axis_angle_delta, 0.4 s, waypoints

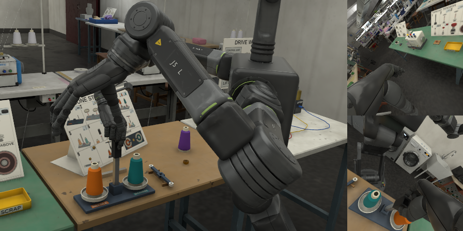R 419 -44 206, 1 -2 -100, -70 71 -2, 12, tips 15 27 124, 15 63 125, 6 45 63, -10 43 56, -22 41 51. L 332 433 452, 0 -1 -100, -96 -29 1, 96, tips 15 12 123, 21 -106 124, 4 -106 125, -13 -107 122, -28 -104 102. Base. Camera 93 1070 711, 12 -94 -32, -99 -15 7

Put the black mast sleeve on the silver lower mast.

right position: 0.0 0.0 -0.1; gripper: 2.3; thumb: 0.0 -0.9 0.0; index: 0.0 0.9 0.0; middle: 0.0 0.0 0.3; ring: 0.0 -0.2 0.2; little: 0.0 -0.2 0.2
left position: 0.0 0.0 0.0
base: 0.0 0.0 0.0
